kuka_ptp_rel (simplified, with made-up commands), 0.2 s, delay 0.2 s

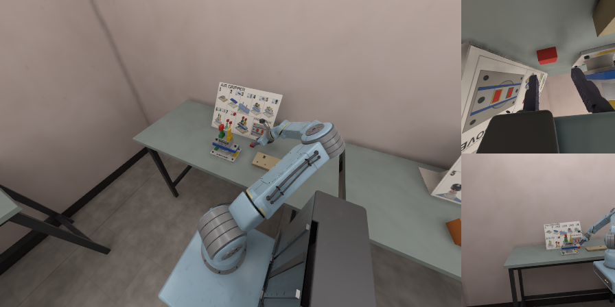R joints -57 -65 -131 87 -7 44 77, 143 -599 52, 71 -9 -70, 14 99 1, 48. Torso joints 556. Camera -24 113 684, 31 -61 -73, -89 -45 0

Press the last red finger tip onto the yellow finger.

PTP_REL {A1 -0.72, A2 -1.32, A3 -0.35, A4 0.27, A5 0.39, A6 -2.15, A7 0.37}
